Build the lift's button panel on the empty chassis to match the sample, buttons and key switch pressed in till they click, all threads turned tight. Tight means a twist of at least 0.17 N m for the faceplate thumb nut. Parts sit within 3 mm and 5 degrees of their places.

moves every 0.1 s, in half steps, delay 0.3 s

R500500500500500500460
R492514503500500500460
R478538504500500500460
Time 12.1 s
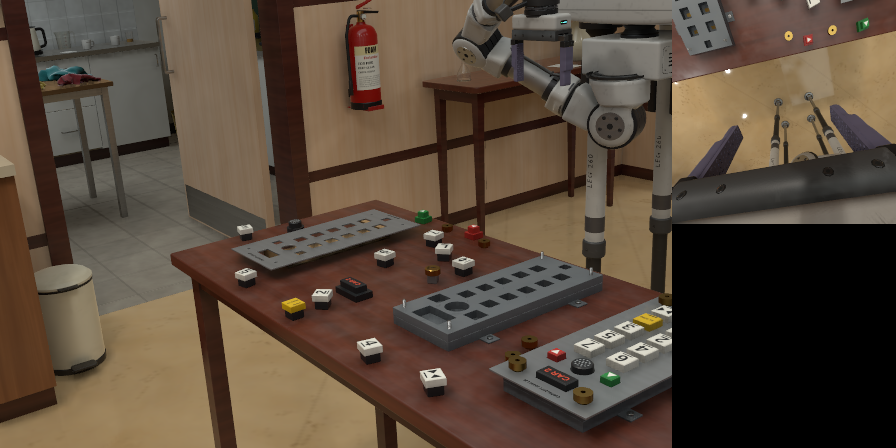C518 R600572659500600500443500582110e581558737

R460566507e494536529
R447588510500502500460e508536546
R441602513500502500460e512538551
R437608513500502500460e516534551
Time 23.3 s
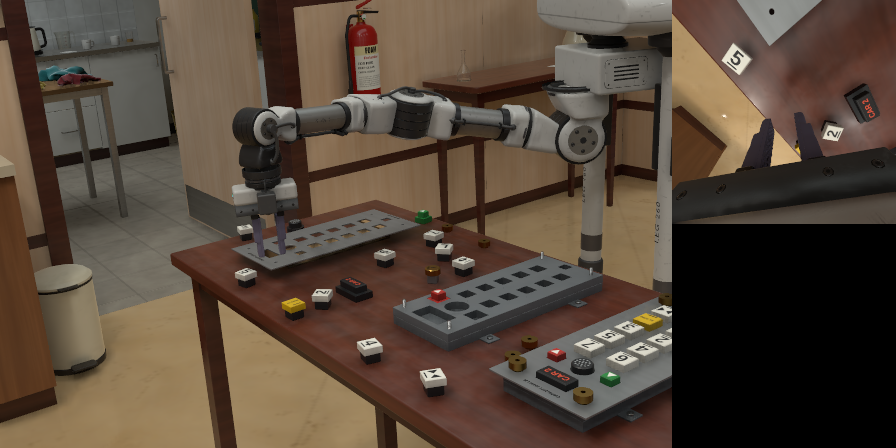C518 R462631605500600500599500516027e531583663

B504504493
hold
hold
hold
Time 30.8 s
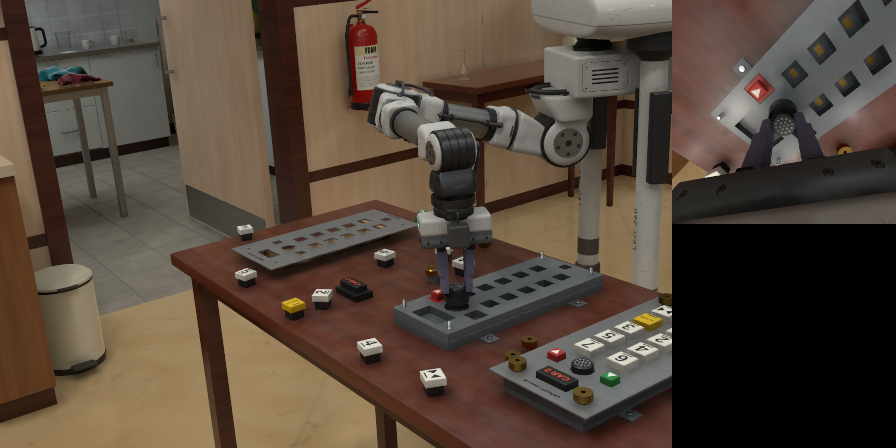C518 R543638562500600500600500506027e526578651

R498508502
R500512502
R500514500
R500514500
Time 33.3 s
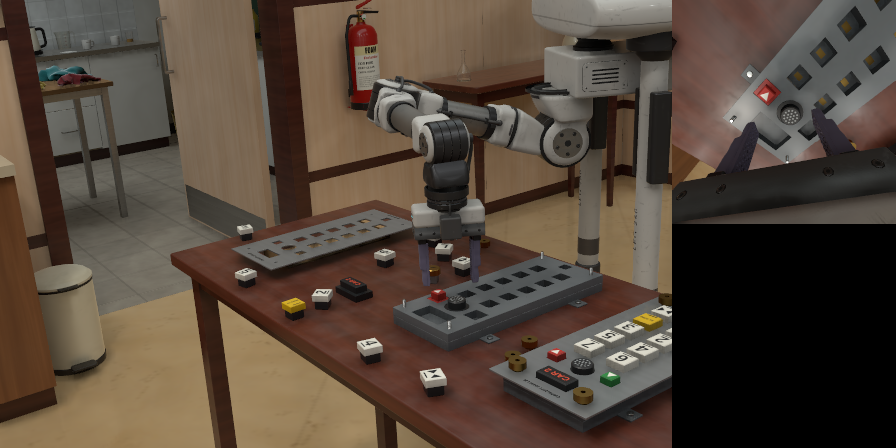C518 R539633565500600500600500497070e526576654

R411500584502566500500
R411500584502566500500
R412504580500562500500e503512564
R425516566500552502500e496534552
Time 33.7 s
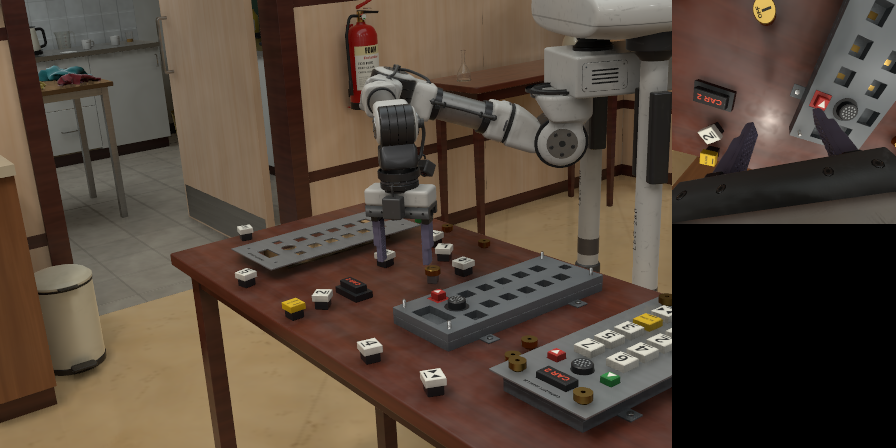C518 R521630581500600500589500454070e526572671

R444530551502540502500e495534537
R470540527502522500500
R489542509500508500500
R498528502
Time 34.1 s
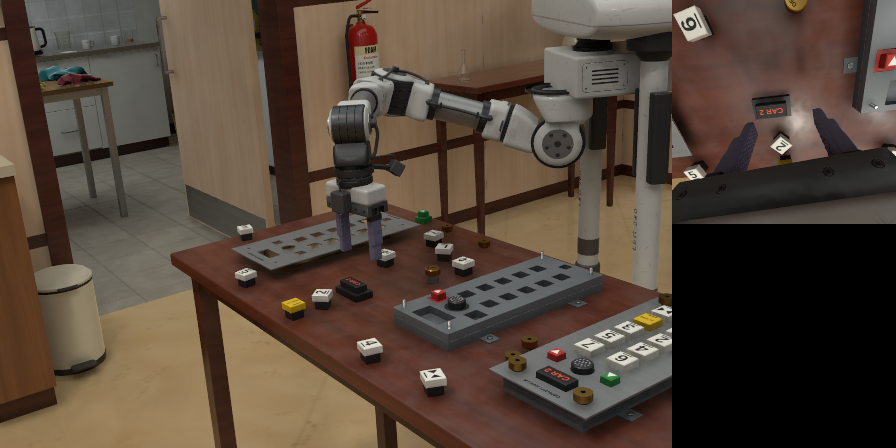C518 R503633597500600500561500421070e526575685

hold
R500500500
hold
R500504498
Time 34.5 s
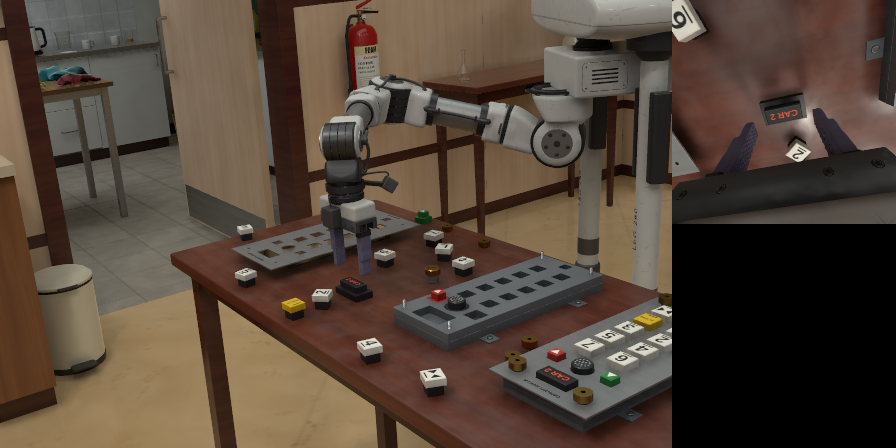C518 R501640599500600500556500417070e525579688

R500520500
R498536500500502500500
R498538500
R500534498
R500520500
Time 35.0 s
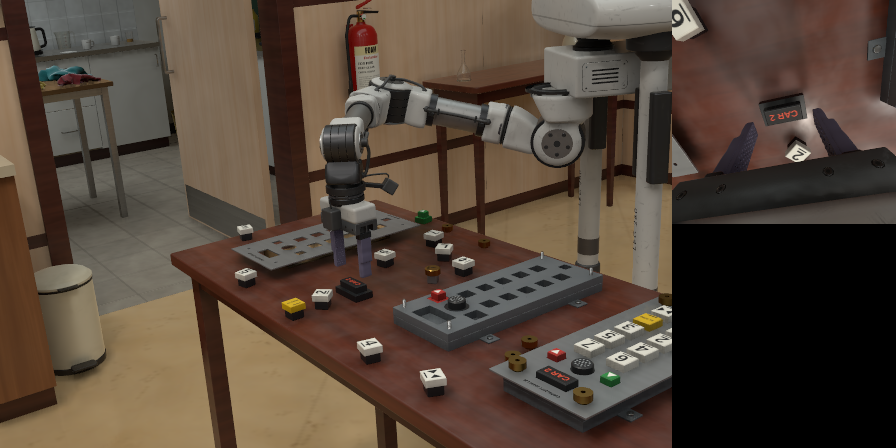C518 R501641599500600500556500417070e525580688

hold
hold
R502500500500500500474
hold
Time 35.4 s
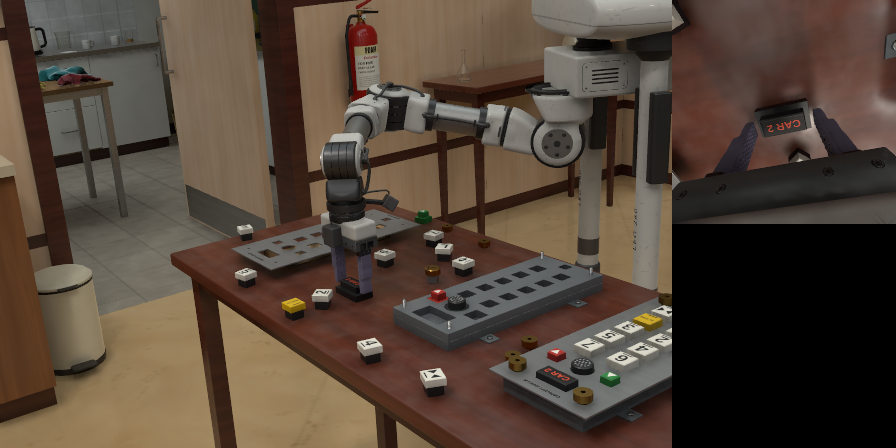C518 R500648599500600500555500417070e524583687

hold
hold
hold
hold
hold
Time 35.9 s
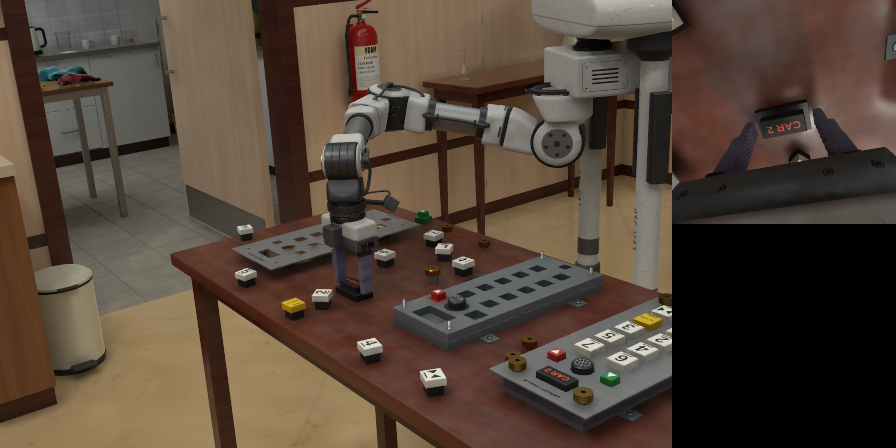C518 R501648599500600500555500417070e524583688

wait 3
R500474500
R502446498
R509420485
R521414468
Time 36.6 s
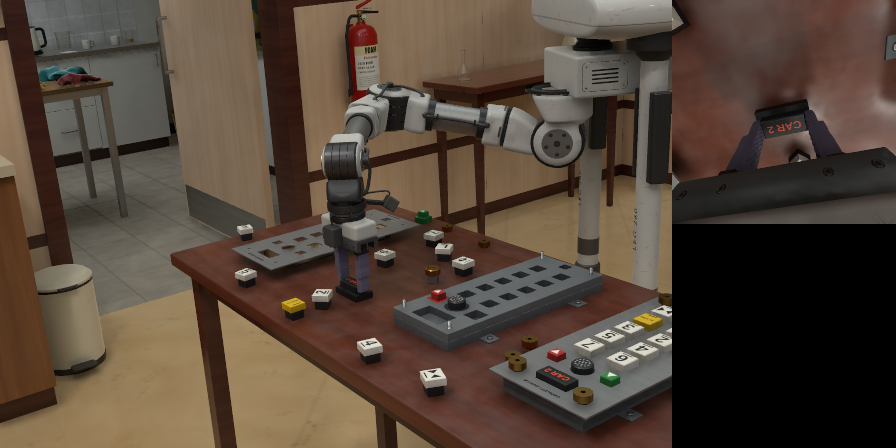C518 R501648599500600500555500417051e524583688

R543442438
R563478412
R570498400
R570500398
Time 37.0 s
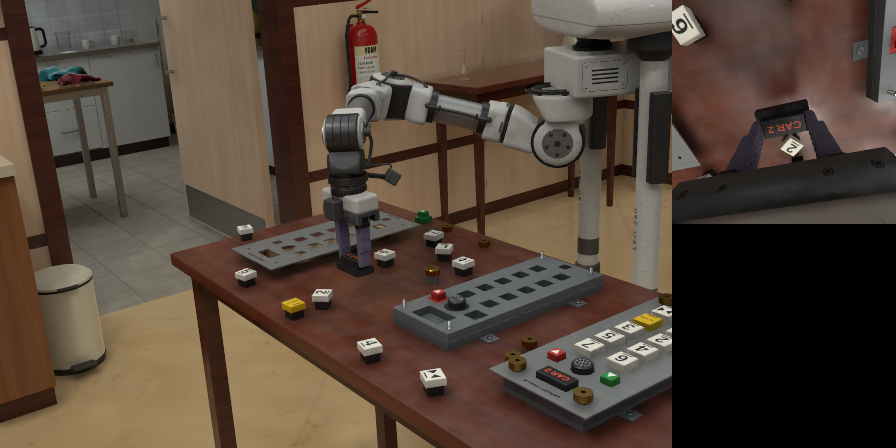C518 R503633596500600500555500417051e526576685

R572500398500500500500
R570502402
R561512415
R550522430
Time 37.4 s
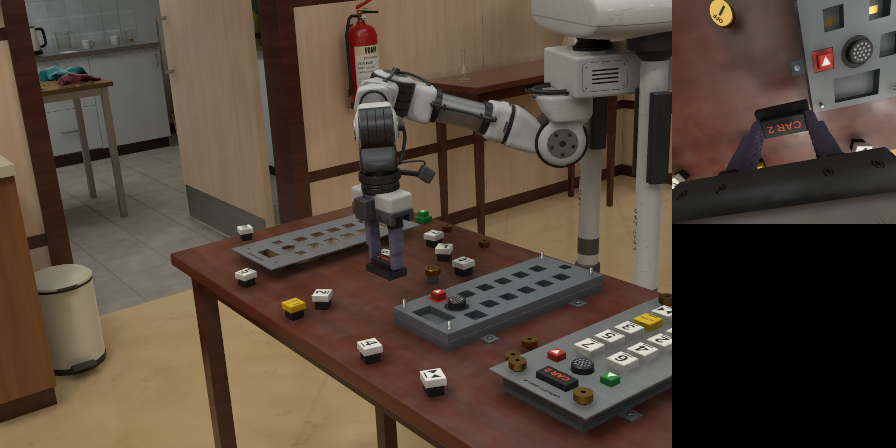C518 R518630576500600500555500417051e525573667

R531534457
R511542483
R502528498
R500510502
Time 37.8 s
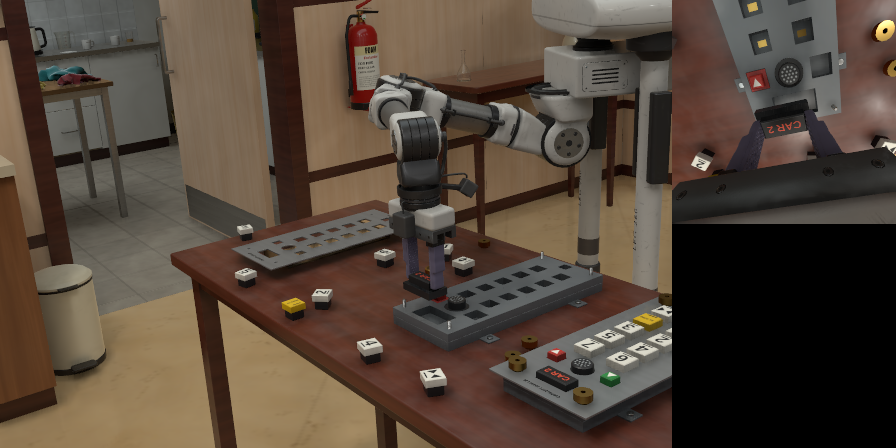C518 R531633558500600500555500417051e528574649

hold
hold
R498504500
R498508498
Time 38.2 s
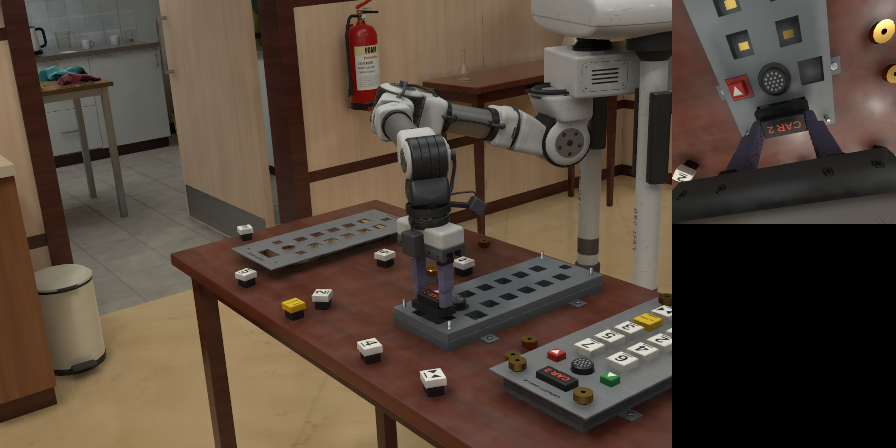C518 R533639555500600500555500417051e527577647

R500510498
R500512500
R500514502
R500516500
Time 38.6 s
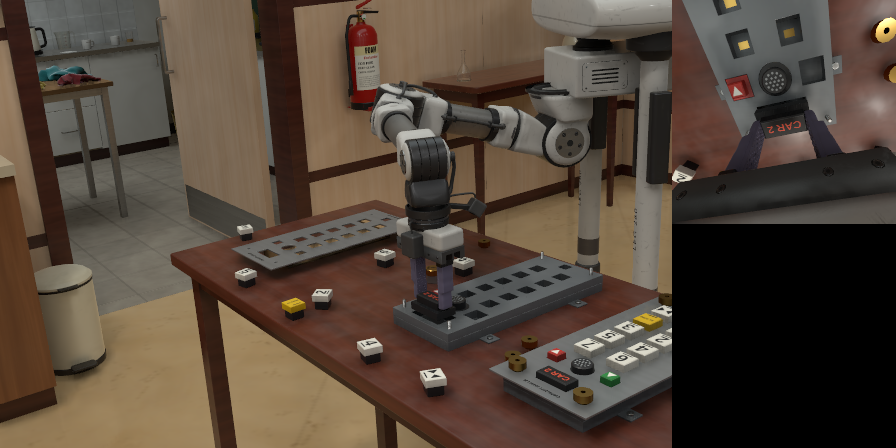C518 R533640555500600500555500417051e527578647

R500516500
R502512500
R500506500
R500502500
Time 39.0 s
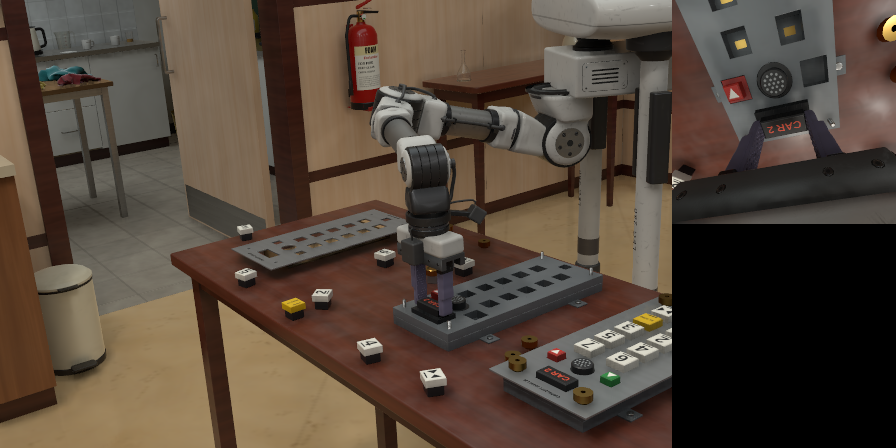C518 R533643555500600500555500417051e527579647

hold
hold
R500502500500500502510
R500496500
R500472500
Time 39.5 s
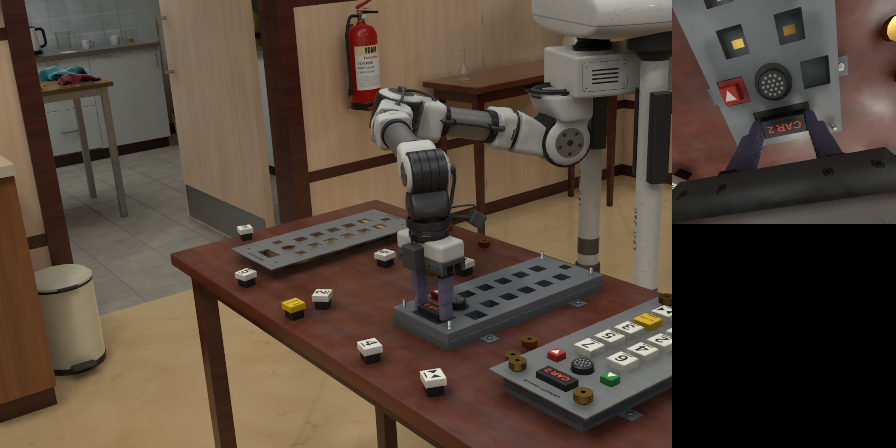C518 R533644555500600500555500417051e527580647

R499446506500500500490
R499436538500498500490
R496442577500498500477
R497464607500498500500
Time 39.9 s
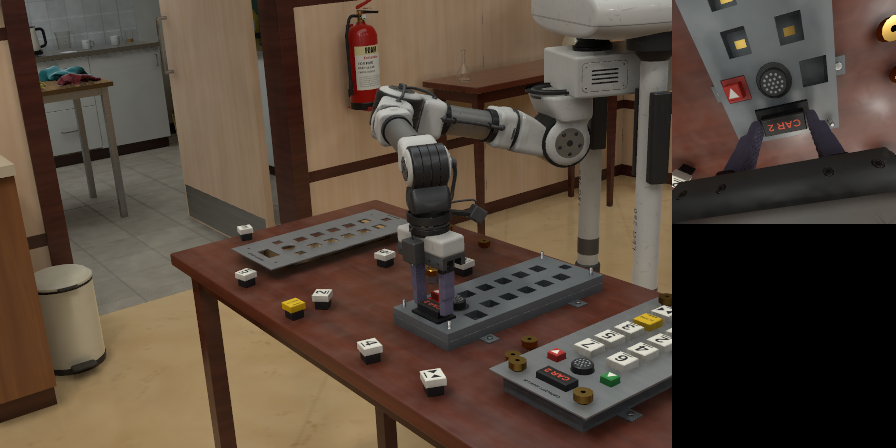C518 R533640555500600500555500417061e527578647

R496488625502496498500
R497500631502496498500e499502629
R497500631500496500500e499532631
R497500633500496500500e509538632
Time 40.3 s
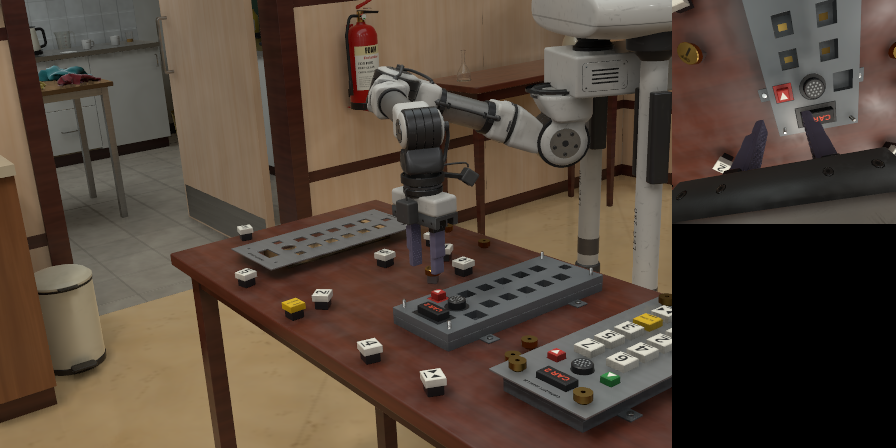C518 R532630573499600500557500418044e526571661

R497502633e525526630
R497500633502496500500e539516629
R497500633
R497500633500496498500e569506625
